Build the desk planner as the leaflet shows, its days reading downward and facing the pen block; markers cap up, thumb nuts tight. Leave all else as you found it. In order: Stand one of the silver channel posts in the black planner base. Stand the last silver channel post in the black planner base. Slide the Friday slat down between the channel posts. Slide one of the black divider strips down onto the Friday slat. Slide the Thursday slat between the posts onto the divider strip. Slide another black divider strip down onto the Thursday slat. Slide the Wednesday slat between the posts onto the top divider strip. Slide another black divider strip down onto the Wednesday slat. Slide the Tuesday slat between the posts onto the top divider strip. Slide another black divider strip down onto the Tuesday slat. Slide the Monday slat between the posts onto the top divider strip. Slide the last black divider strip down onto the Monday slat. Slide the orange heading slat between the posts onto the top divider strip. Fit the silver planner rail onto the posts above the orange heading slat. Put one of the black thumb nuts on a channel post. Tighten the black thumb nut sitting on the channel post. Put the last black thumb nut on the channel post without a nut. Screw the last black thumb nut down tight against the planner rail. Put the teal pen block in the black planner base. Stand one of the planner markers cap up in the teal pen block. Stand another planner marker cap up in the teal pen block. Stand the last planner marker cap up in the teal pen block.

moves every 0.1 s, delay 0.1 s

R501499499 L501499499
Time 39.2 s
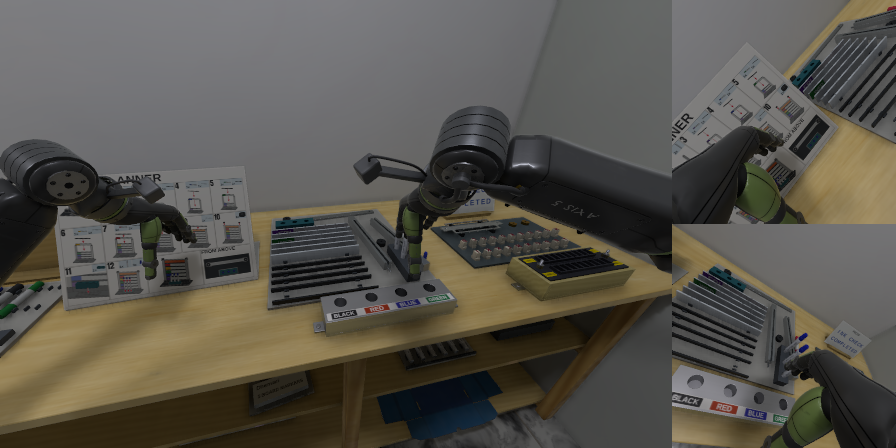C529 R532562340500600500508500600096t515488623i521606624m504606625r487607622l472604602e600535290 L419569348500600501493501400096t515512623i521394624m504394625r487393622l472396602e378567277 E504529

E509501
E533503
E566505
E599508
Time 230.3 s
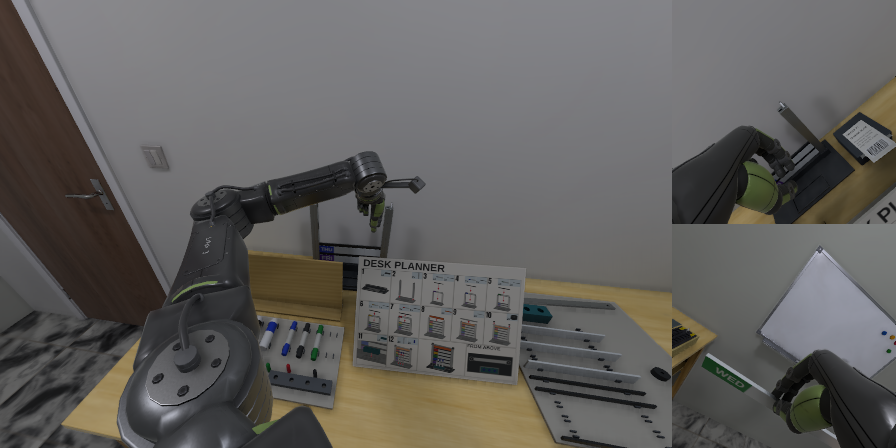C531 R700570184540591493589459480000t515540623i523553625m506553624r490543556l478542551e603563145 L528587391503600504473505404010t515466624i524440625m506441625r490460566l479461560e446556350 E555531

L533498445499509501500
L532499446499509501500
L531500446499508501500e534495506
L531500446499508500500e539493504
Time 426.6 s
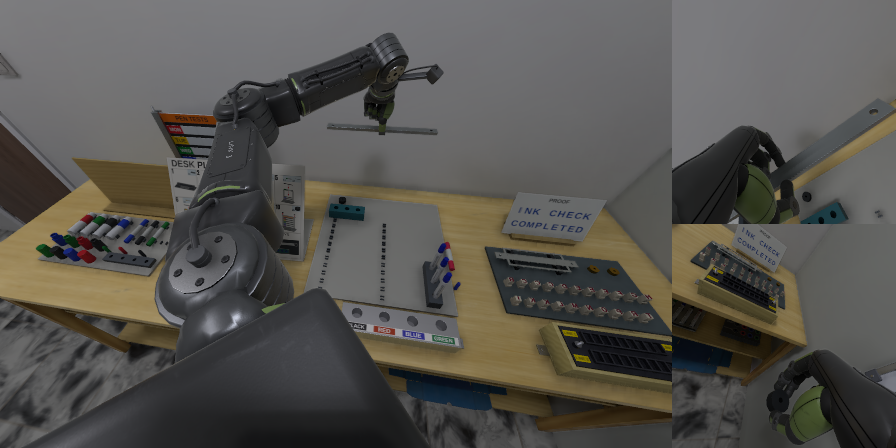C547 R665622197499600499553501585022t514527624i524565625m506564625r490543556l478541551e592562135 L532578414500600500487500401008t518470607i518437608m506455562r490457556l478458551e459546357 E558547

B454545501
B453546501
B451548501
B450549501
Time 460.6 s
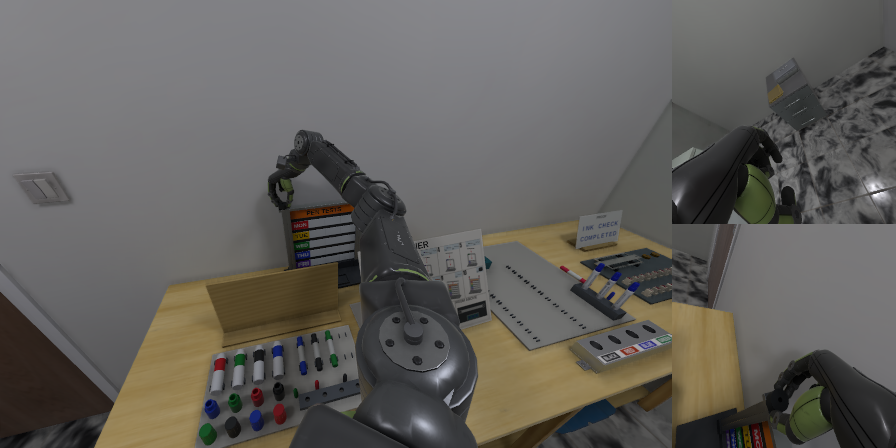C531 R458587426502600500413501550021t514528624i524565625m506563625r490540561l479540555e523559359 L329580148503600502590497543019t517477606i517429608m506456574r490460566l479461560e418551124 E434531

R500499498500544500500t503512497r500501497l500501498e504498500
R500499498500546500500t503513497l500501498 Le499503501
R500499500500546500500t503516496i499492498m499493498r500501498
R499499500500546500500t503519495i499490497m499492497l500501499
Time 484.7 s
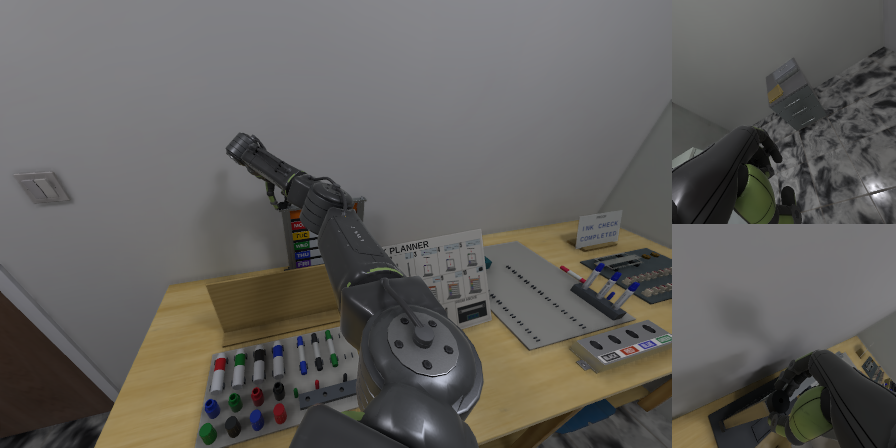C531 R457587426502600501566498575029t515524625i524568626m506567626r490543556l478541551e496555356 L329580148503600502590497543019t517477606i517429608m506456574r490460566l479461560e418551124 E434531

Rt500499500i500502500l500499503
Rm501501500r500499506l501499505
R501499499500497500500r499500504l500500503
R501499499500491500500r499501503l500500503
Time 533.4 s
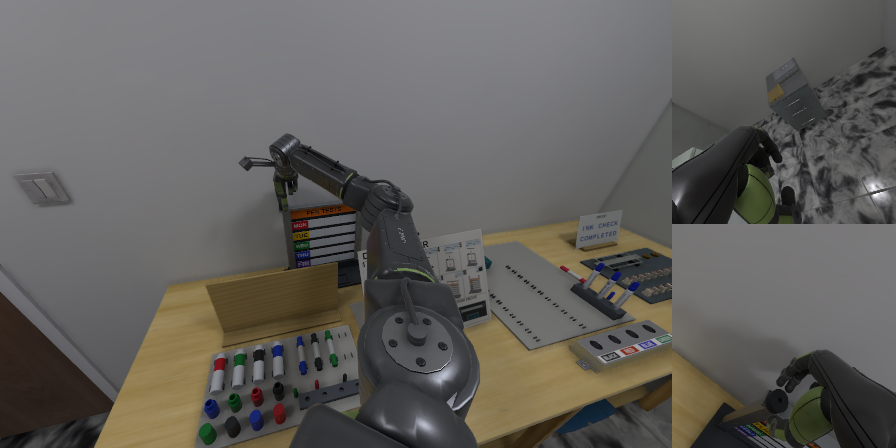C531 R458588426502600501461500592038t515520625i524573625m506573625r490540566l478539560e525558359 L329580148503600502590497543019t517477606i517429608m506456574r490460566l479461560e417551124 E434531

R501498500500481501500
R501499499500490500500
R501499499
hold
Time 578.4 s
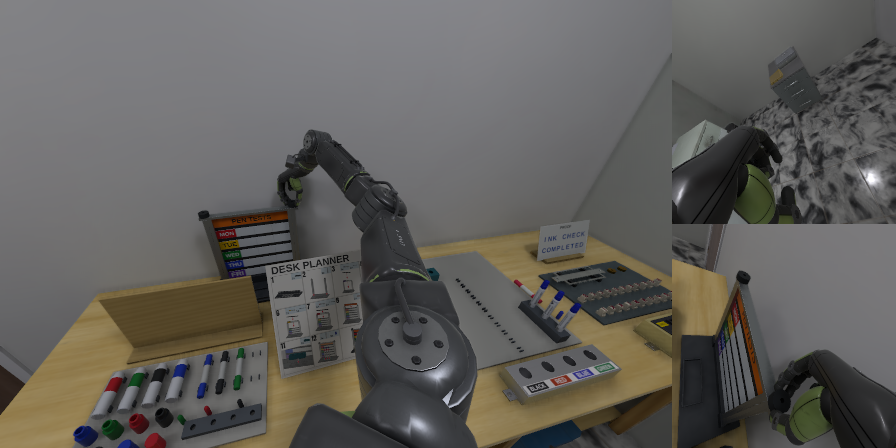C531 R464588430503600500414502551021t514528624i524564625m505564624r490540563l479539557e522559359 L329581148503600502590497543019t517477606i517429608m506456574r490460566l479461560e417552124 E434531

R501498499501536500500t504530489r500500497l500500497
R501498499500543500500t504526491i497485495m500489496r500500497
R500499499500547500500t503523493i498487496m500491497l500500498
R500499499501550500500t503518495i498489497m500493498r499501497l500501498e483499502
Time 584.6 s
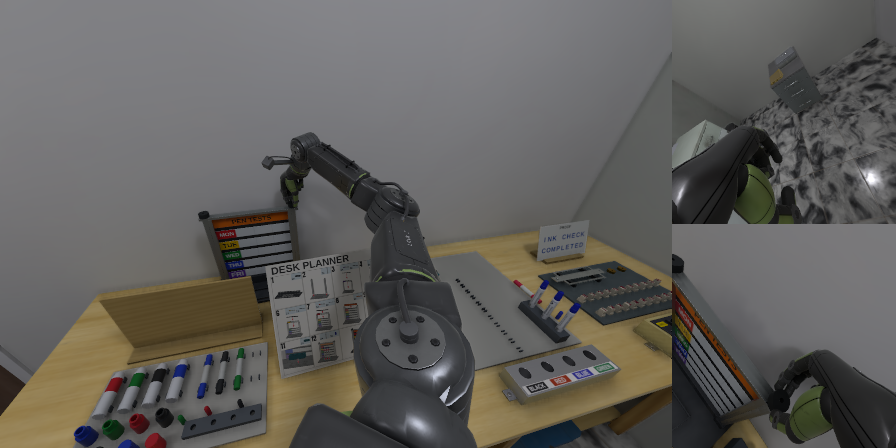C531 R464588430503600500453502588022t514529624i524565625m506565625r490540559l479539554e528559358 L329581148502600502590497543019t517477606i517429608m506456574r490460566l479461560e417552124 E434531

R500499500501552500500t503520494i498492498m500489496r500501498l500501498
R500499500501552500500t503522493i498491498
R501499500501551500500t503523492i498490497m499488495r499501499l500501499e452495499
R501499499501545500500l500501499
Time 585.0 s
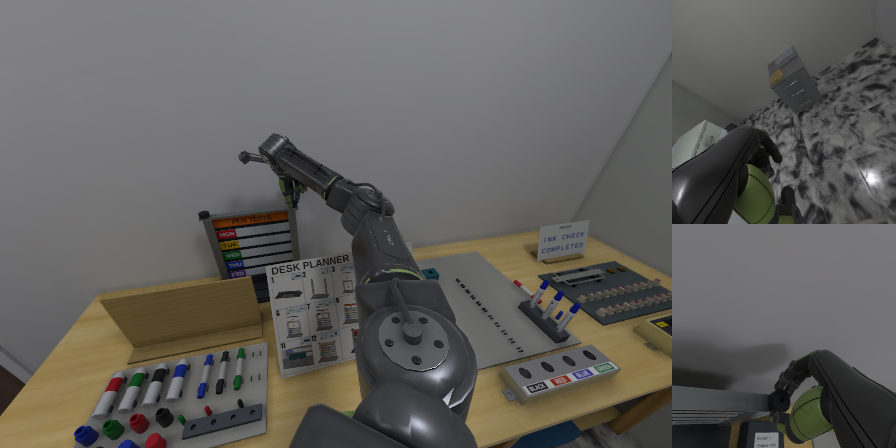C531 R464588430502600500528500596022t514529624i523565625m506565625r491541557l479540552e516560359 L329581148503600502590497543019t517477606i517429608m506456574r490460566l479461560e417552124 E434531

R501499498500533500500t503522493r499501499
R501500498500519500500
R502499499500508500500t503520494i499491497m500489496r500502499
R502499499t502514496i499494498m501492497
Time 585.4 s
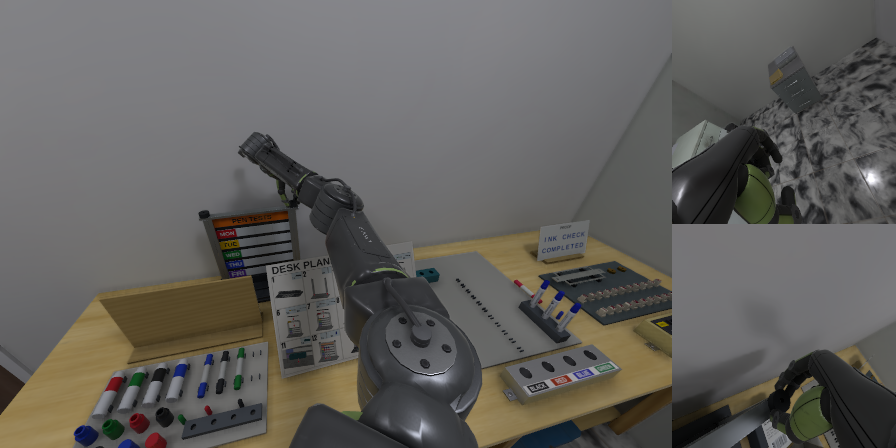C531 R464588430502600500565498576021t514529624i523565625m505565625r490542556l478541551e501557357 L329581148503600502590497543019t517477606i517429608m506456574r490460566l479461560e418552124 E434531

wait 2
Rt501509498i500496499m500495498
Rt500502500i500499500m499499500
Rt500498500i500502500m499502500
Rt500497500i500504500m500504500
Rt500496500i500505500m500505500
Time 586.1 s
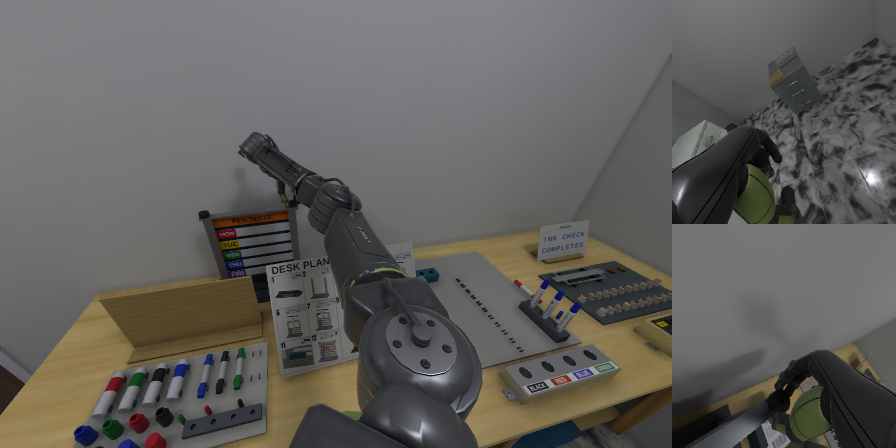C531 R464588430502600500565499576025t514527624i524566625m506566626r490543556l478541551e500556357 L329581148503600502590497543019t517477606i517429608m506456574r490460566l479461560e418552124 E434531

Ri500503500
Rt500497500m500502500r500500503l501498502
Rr500499504l500498505
R501499499500498500500t501499500r500496505l501498505
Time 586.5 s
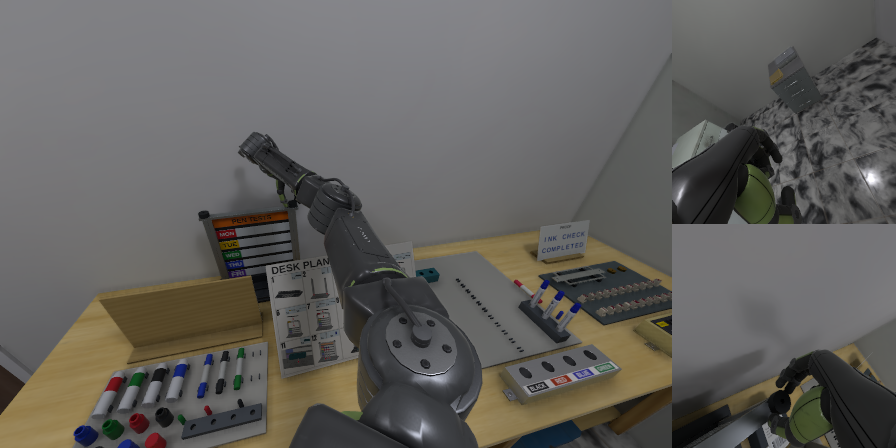C531 R464588430502600500565499576033t514523624i524571625m506571626r490543557l478541552e500556357 L329581148503600502590497543019t517477606i517429608m506456574r490460566l479461560e418552124 E434531

R501499499500490500500r500498505l500500503
R502499499500479500500i500501500r500500504l500500502
R502499500499465500500r500501503l500500502
R502499499499455500500r500500502
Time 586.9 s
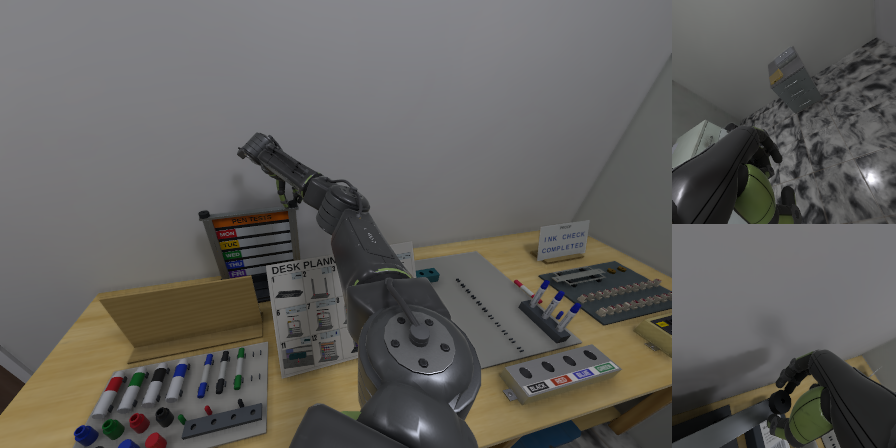C531 R464588430503600500552499585034t515522624i524571625m506571626r490540563l478539557e506558358 L329581148503600502590497543019t517477606i517429608m506456574r490460566l479461560e418552124 E434531

R501498499499450501500r500500502l501500502
R501498499499448501500e539498499
R500498499499448501500r500500501
R500498499499449501500
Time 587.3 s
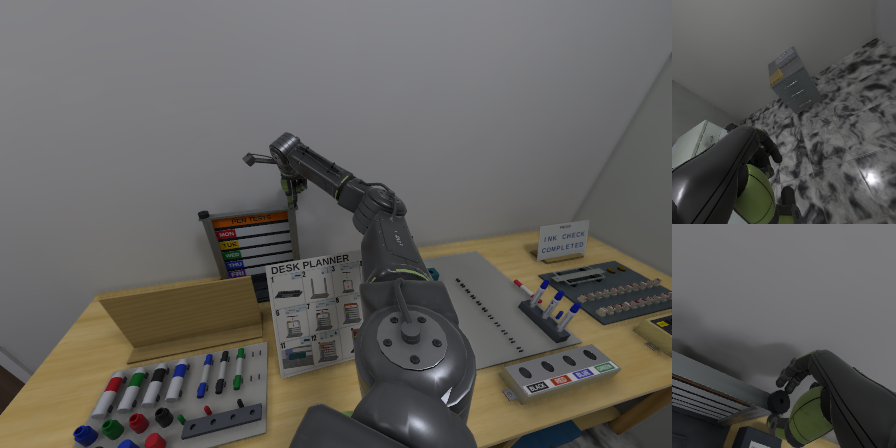C531 R464588430503600499483501598034t515522624i524572625m506571626r490541565l479539559e524559359 L329581148502600502590497543019t517477606i517429608m506456574r490460566l479461560e417552124 E434531

R501499499500452501500
R501499500500457501500
R500498500500468501500
R500498499500480501500
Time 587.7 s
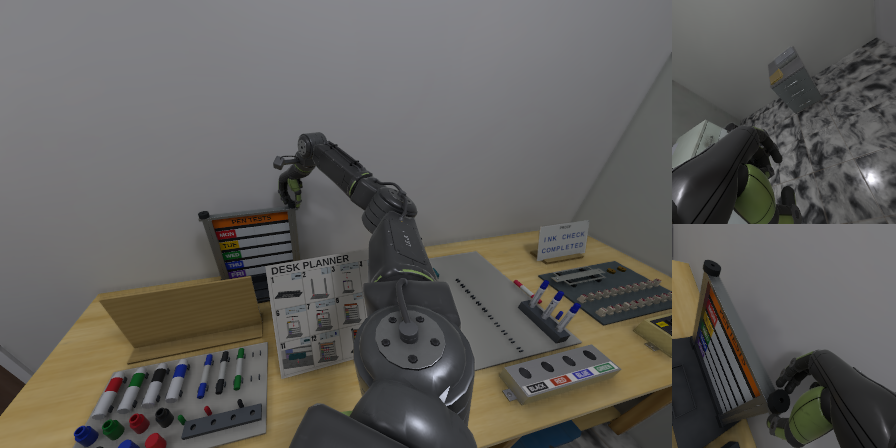C531 R464588430503600500422502563034t515522624i524572625m506571626r490541566l479539559e526559359 L329581148503600502590497543019t517477606i517429608m506456574r490460566l479461560e417552124 E434531

R501499498500491500500
R501499498
hold
hold
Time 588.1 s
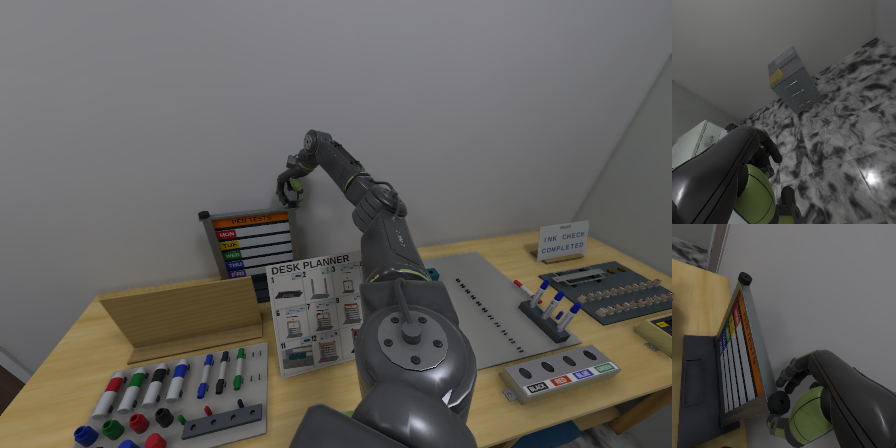C531 R464588430502600500412502547034t515522624i524572625m506571626r490541566l479539559e522559359 L329581148503600502590497543019t517477606i517429608m506456574r490460566l479461560e418552124 E434531

hold
Rt500502500i500499500m500497500
Rt500505500i500496500m500495500
Rm500495500
Rt500504500i500496500m500495500
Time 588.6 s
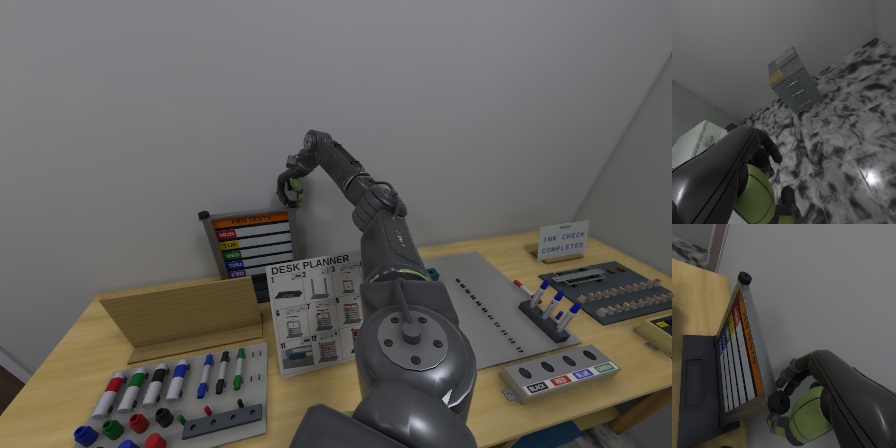C531 R464588430502600500412502548029t515525624i524569625m506568626r490541566l479539559e522559359 L329581148503600502590497543019t517477606i517429608m506456574r490460566l479461560e417552124 E434531

Rt500499500i500496500
Rt500499500m500500499
Rt501510498m500496498r500500499
Rt502523494i499493498m500491497r500500497l500500498
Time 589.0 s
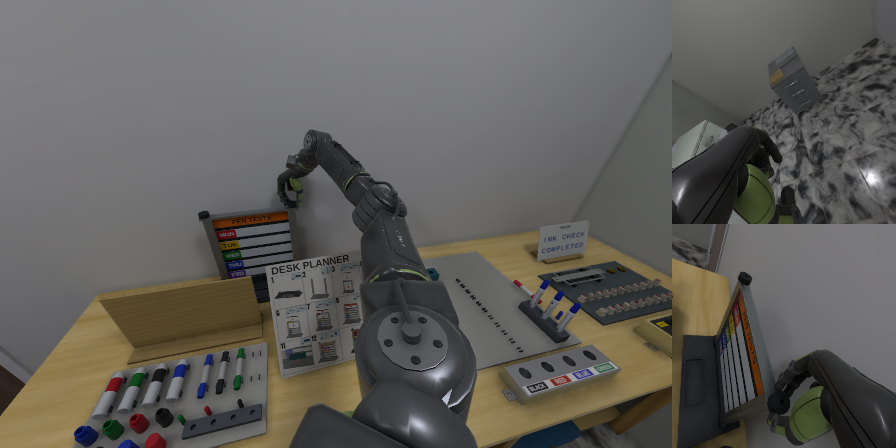C531 R464588430502600500412502548026t515524625i524565625m506566625r490541566l479539559e522559359 L329581148503600502590497543019t517477606i517429608m506456574r490460566l479461560e417552124 E434531

Rt503530489i498489496m500486494
R501498499500505500500t501520493i498491497m500488495r500500497l501500497
R501498499500513500500t501519494r500500497
R501498499501525500500l501501498
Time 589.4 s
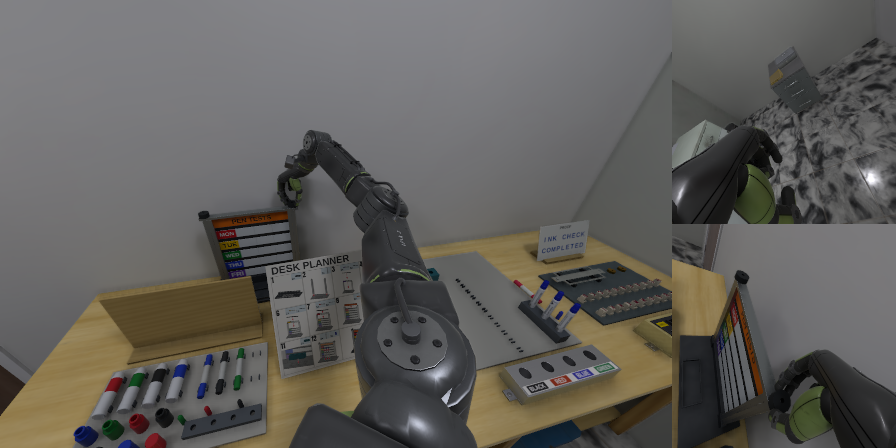C531 R464588430503600500415502553022t515528624i523565625m506566625r490541562l479539557e523559359 L329581148503600502590497543019t517477606i517429608m506456574r490460566l479461560e417552124 E434531

R501498499501537500500i499492498r500500497l500500498
R501499499501544500500
R500499499501549500500t502522493i499491497m499488495r500501497l500500498
R499499499501551501500t502525492i499490497m499486495l500501498e479499503
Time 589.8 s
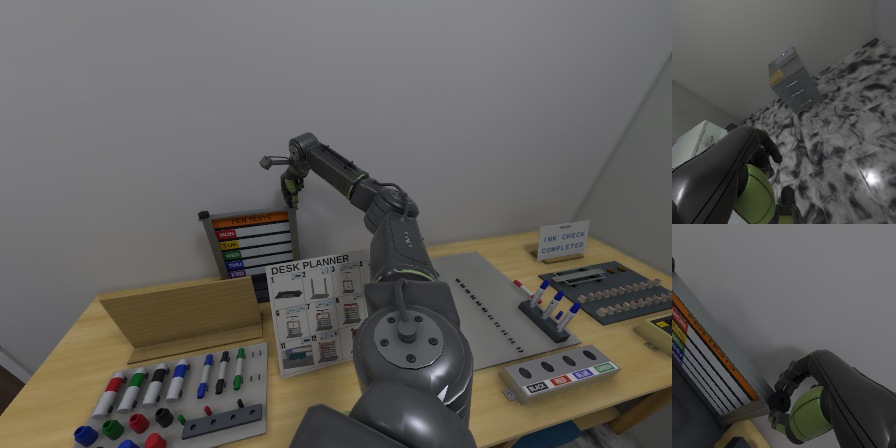C531 R464588430503600500456501590022t515528624i524565625m506566625r490540559l479539554e528560358 L329581148502600502590497543019t517477606i517429608m506456574r490460566l479461560e417552124 E434531

R500499500501552501500t503527490i498489496m499485494r500501498l500501498
R500499500500551500500r499501498
R500499499500550500500t503525491i498490497l500501499
R501499499501542500500
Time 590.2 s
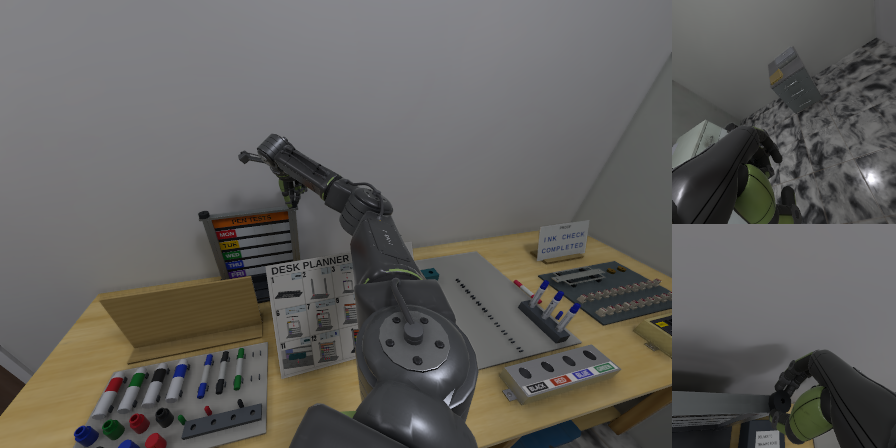C531 R464588430502600500531500595022t515529624i523565625m506566625r490542557l478540552e516560359 L329581148503600502590497543019t517477606i517429608m506456574r490460566l479461560e417552124 E434531

R501499499500530499500
R502499498500517499500
R502499498500507500500t502520493i499492497m500488495r500501499l500501499
Rt501515495i499494498m500490496
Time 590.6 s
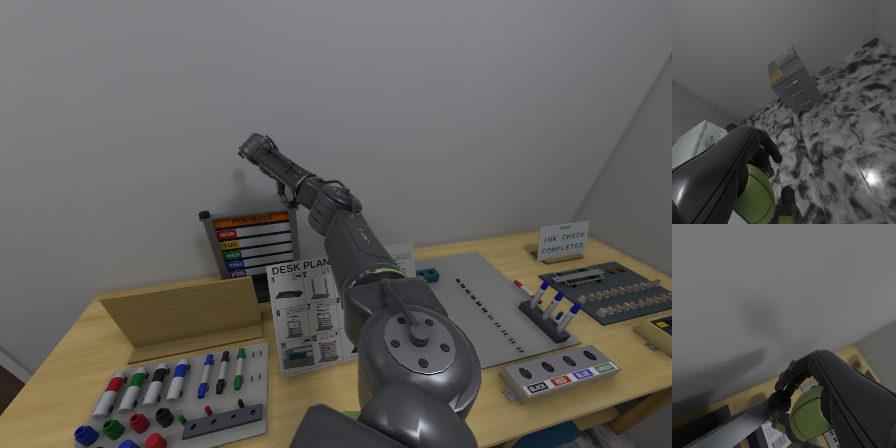C531 R464588430503600500565498576022t515529624i523565625m506566625r490542556l478541551e500557357 L330581148503600502590497543019t517477606i517429608m506456574r490460566l479461560e418552124 E434531

hold
Rt501517495
Rt501509498i500497499m500495498
Rt500501500i501500500m500500501
Rt500498500i500502500m500502500
Rt500496500i500504500m500504500
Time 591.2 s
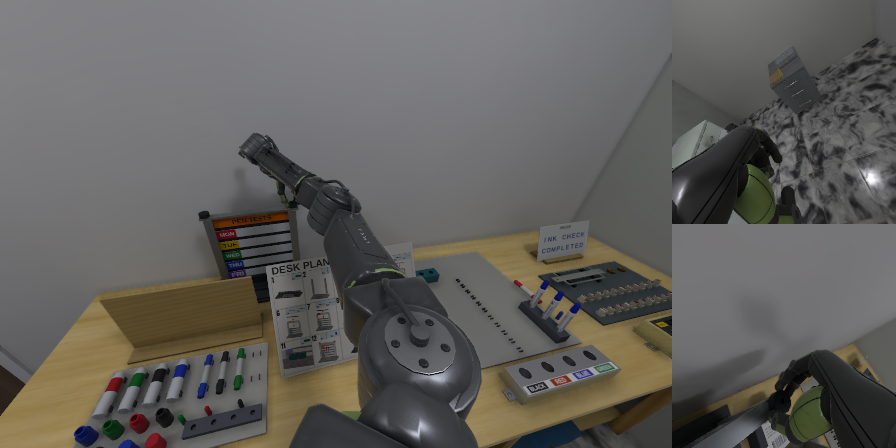C531 R464588430502600500565499576025t515527624i524566625m506567626r490543556l478542551e499557357 L329581148503600502590497543019t517477606i517429608m506456574r490460566l479461560e418552124 E434531

Ri499504500m500504499
Ri500502500
Rt500498500i500501500m500502500r500498504l500500503
Rr500499503l500499504
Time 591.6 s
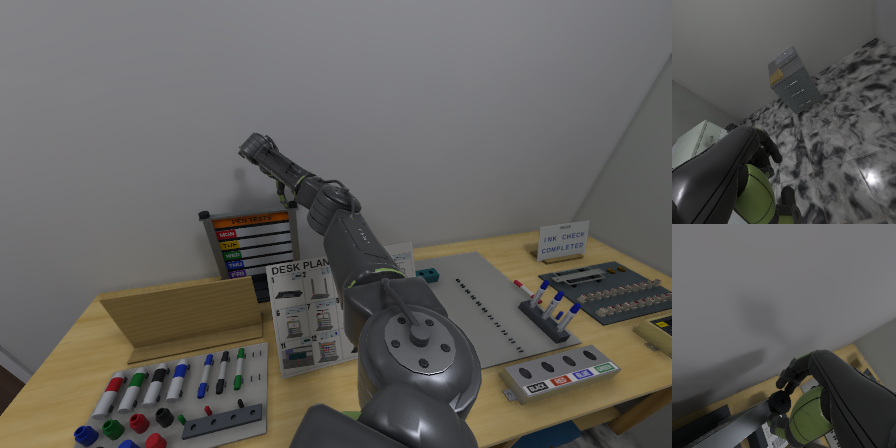C531 R464588430502600500565499576032t515523624i523569625m506571625r490543556l478542551e499557357 L329581148503600502590497543019t517477606i517429608m506456574r490460566l479461560e418552124 E434531

R501499499500496500500i500501500r500498507l501497506
R501499499500489500500r500499504l501499503e515500503 Le500500501
R502499499500477500500i500501501
R502498499499463500500r500500502l500500502
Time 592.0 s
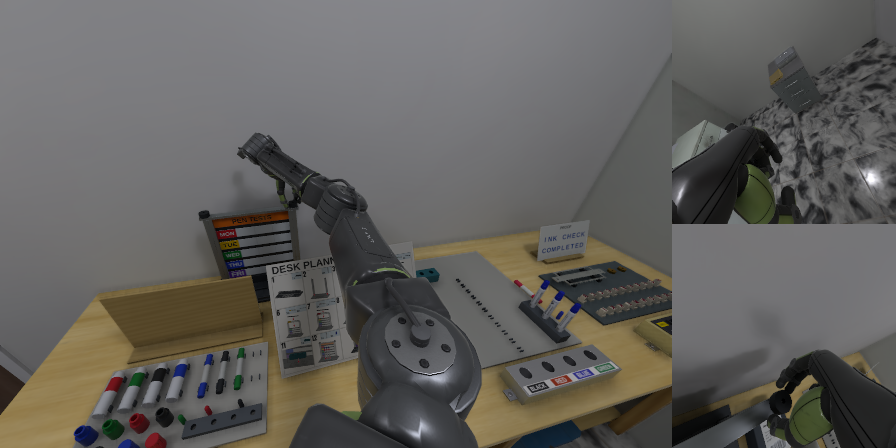C531 R464588430503600500555498583034t515522624i523570625m506571625r490540562l478540556e503557358 L330581148503600502590497543019t517477606i517429608m506456574r490460566l479461560e418551124 E434531

R502498499499453500500
R501499499499449501500r500500502
R501499499499449501500r500500502l501500501
R501498499499448501500r500500502
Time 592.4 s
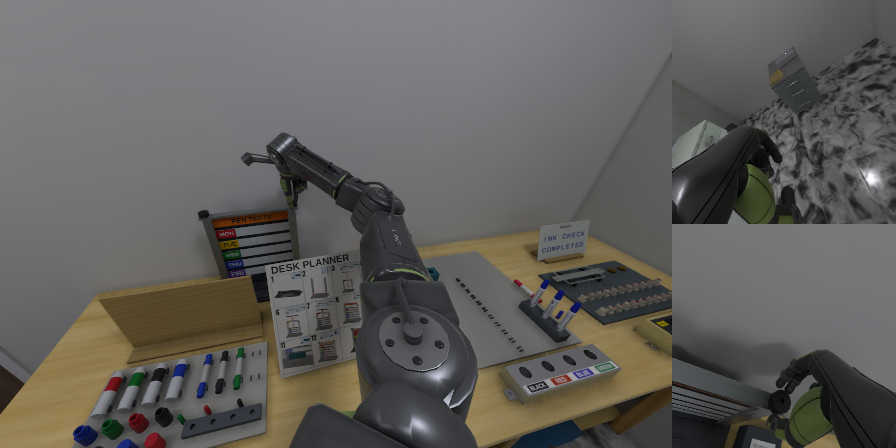C531 R464588430503600500489501599034t515522624i524571626m506571625r490540564l478540558e521559359 L329580148502600502590497543019t517477606i517429608m506456574r490460566l479461560e417551124 E434531

R500498499499449501500
R500498500500452501500l500499501
R501498500500459501500
R501498500500471501500e486496502
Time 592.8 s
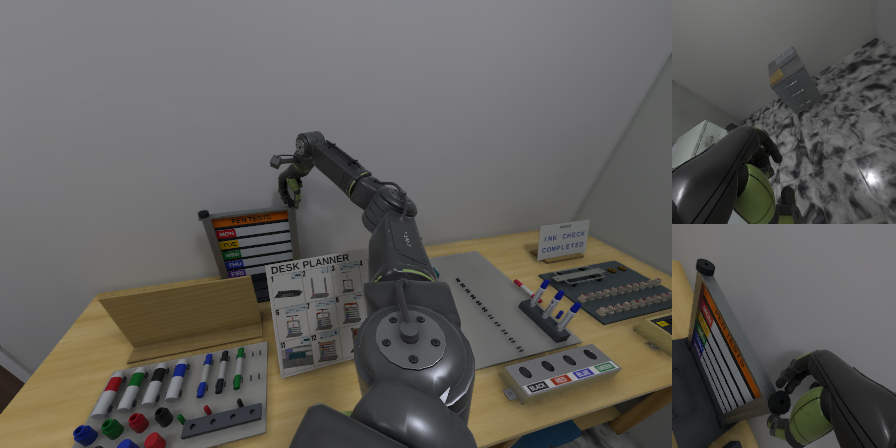C531 R464588430503600500425502566034t515522624i523571626m506571625r490540566l479539559e527559358 L329580148503600502590497543019t517477606i517429608m506456574r490460566l479461560e417551124 E434531

R500499499500482501500
hold
hold
hold
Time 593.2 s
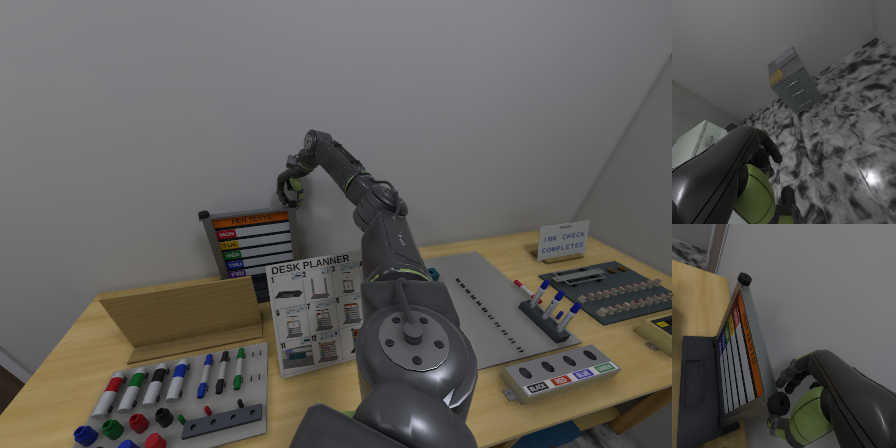C531 R464588430502600500412502548034t515522624i523571626m506571625r490540566l478539560e523558359 L329581148503600502590497543019t517477606i517429608m506456574r490460566l479461560e418551124 E434531

hold
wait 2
R502498500
R502498500500500499500
hold
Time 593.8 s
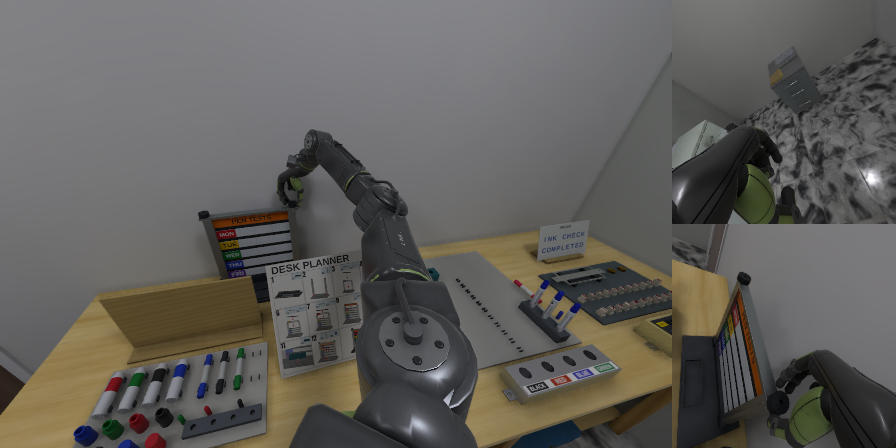C531 R464588430502600500412502548034t515522624i523571626m506571625r490540566l478539560e523558359 L329581148503600502590497543019t517477606i517429608m506456574r490460566l479461560e418551124 E434531

hold
hold
Rt500504501i500494500m501495500
hold
Rt500505500i500494500m500495500
